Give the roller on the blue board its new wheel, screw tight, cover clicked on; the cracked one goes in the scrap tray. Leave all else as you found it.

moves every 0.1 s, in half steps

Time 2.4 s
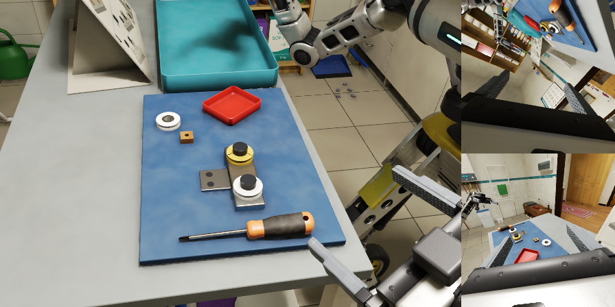C541 R496575464461515409408484537110e554629510 L532584326449513585423537448110e614618305

hold
R500496500 L500496500
R500484500e500486500 L500486500e500486500
R500470500e502470499 L500470500e500470500
R500458500e500458500 L500456500e500458500
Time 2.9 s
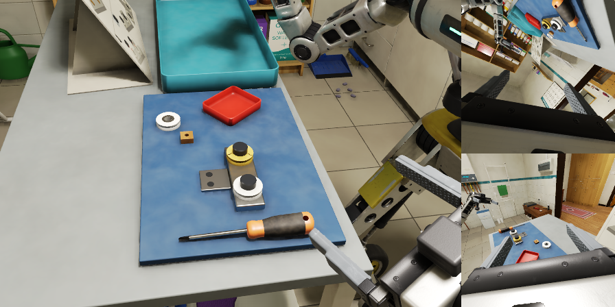C541 R496571464461515409408484536110e553626510 L532579326449513585423537448110e613615305

R500450500e495452503 L500448500e498454497
R500452500e495454503 L500454500e499456498
R500456500e498456501 L500456500e500458500
R500460500e502458499 L500460500e500460500
R500460500e502460499 L500460500e500460500
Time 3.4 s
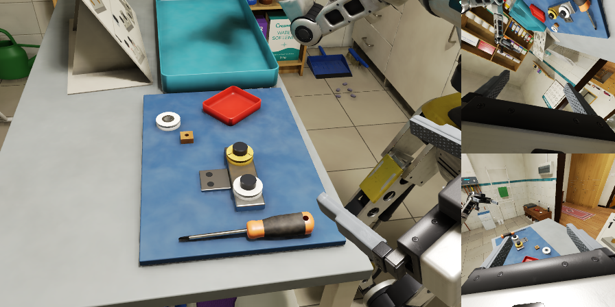C541 R496558464461515409408484536110e553614510 L532567326449513585423537448110e613603305

R500460500e500460500 L500460500e500460500
R500460500e500460500 L500460500e500460500
R500460500e500460500 L500460500e500460500
R500460500e500460500 L500462500e500460500
R500464500e503462498 L500464500e501462502
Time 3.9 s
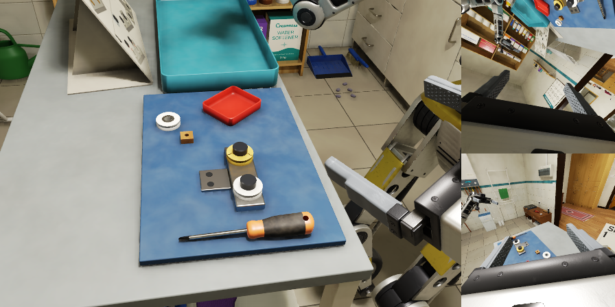C541 R496547464461515409408484536110e553603510 L532556326449513585423537448110e613592305

R500474500e509470495 L500474500e505468504
L500488500
R500498500
hold
hold
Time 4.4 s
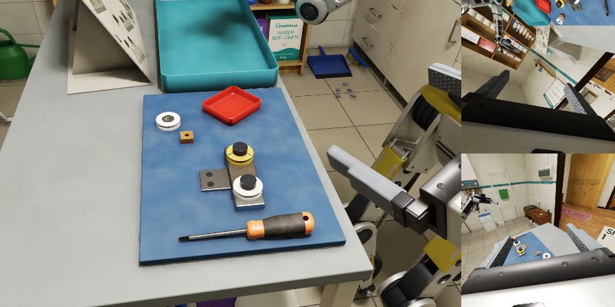C541 R496545464461515409408484537110e554599510 L532554326449513585423537448110e614588305

hold
R495512489503500498460 L501502502495502503460
R491528473505500497460 L501504502489502509460
R486546454507500493460 L502508503482504513465
R484562439513500490475 L503510505475506517500
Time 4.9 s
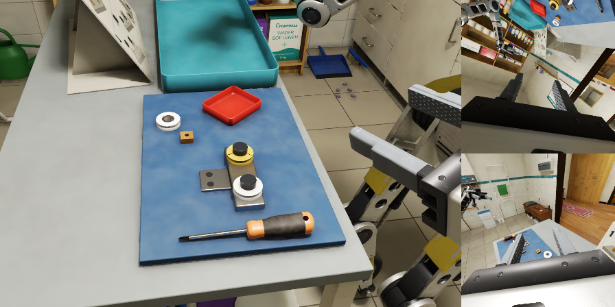C541 R494552457462521410408486536046e554601508 L533555327450517585419526447060e613588305

R487570428514502489500 L502510503472508519500
R489572425514502489500e504518476 L501512502470508520500
R494572421514502489500e502518473 L500514500470508520500
R499570418515500491500e502516473 L500514500470508520500
R507568419514500489500 L500510500470506523500
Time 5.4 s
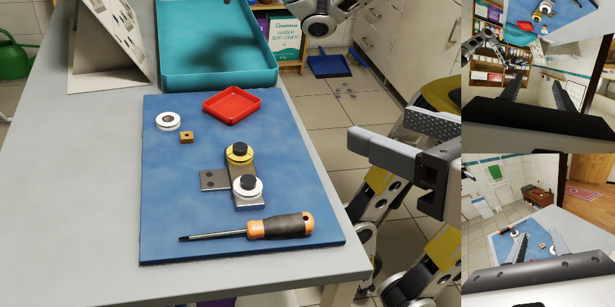C541 R491570438464535414407491535045e555605502 L533558327451529582413498450060e612586305

R512566420513502490500 L499510498470506523500
R520568422513502490500 L497510495470508520500
R529568424514500489500 L494510494470508520500
R535566427514500489500e509520464 L494508494470508520500
R542566430513500490500e514522461 L494506494470506520500
